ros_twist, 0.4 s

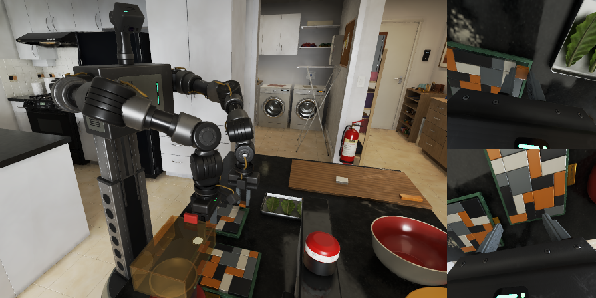R 620 -220 1012, 0 0 -100, 27 -96 0, 82. L 601 31 965, 0 0 -100, 96 27 0, 25. Base. Camera 983 -691 1496, -51 78 -36, 84 55 0

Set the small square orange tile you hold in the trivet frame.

right_twist: {linear: {x: 0.000, y: 0.000, z: 0.000}, angular: {x: 0.00, y: 0.00, z: 0.00}}
right_gripper: {position: 0.082}
left_twist: {linear: {x: 0.000, y: 0.002, z: -0.035}, angular: {x: 0.00, y: 0.00, z: 0.00}}
left_gripper: {position: 0.021}
cmd_vel: {linear: {x: 0.000, y: 0.000}, angular: {z: 0.000}}
